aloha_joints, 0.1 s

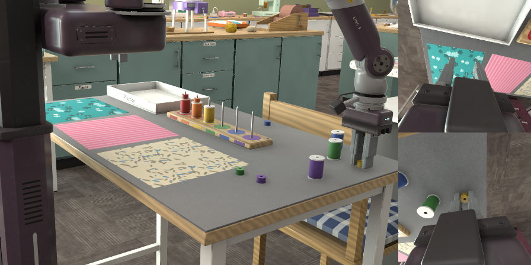R joints 32 82 -1 67 0 33 -31, 483 -449 18, 0 0 -100, -1 -100 0, 19. L joints 35 24 33 112 0 12 -35, 312 362 160, 0 0 -100, -1 -100 0, 46. Torso joints 814. Base. Camera -456 -1074 378, 58 76 -28, 80 -60 3
[0.606, 0.411, 0.575, 1.951, 0.004, 0.202, -0.619, 0.49, 0.554, 1.428, -0.021, 1.166, 0.001, 0.567, -0.541, 0.21, 0.814, 0.000, 0.000, 0.000]

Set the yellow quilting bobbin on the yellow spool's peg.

[0.607, 0.411, 0.576, 1.952, 0.004, 0.201, -0.620, 0.49, 0.554, 1.350, -0.015, 1.227, 0.001, 0.579, -0.541, 0.18, 0.815, 0.000, 0.000, 0.000]
